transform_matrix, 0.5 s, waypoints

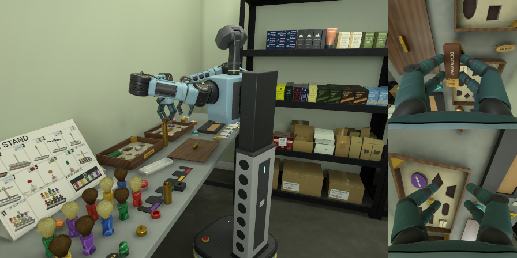R 523 -79 124, 1 1 -100, -84 -54 -1, 47, tips 19 -32 131, 19 31 131, -19 31 131, -19 -31 131. L 365 206 173, -2 -1 -100, 93 36 -2, 23, tips 19 19 131, 19 -20 131, -19 -20 131, -19 19 131. Base. Camera -769 1085 553, 69 -66 -30, -70 -72 -1
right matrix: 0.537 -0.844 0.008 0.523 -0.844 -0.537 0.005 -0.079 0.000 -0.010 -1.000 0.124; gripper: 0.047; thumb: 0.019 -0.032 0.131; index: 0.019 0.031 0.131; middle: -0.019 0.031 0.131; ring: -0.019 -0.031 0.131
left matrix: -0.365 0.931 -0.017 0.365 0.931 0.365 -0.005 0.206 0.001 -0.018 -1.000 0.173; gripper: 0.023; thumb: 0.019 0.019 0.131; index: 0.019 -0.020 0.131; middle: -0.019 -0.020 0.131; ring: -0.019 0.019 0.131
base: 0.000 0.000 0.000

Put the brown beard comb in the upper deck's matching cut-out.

right matrix: 0.537 -0.843 0.001 0.428 -0.843 -0.537 0.002 -0.159 -0.002 -0.002 -1.000 0.237; index: 0.019 0.032 0.131
left matrix: -0.365 0.931 -0.009 0.514 0.931 0.365 -0.008 0.160 -0.004 -0.011 -1.000 0.120; gripper: 0.008; thumb: 0.019 0.008 0.127; index: 0.019 -0.003 0.125; middle: -0.019 -0.003 0.125; ring: -0.019 0.003 0.125
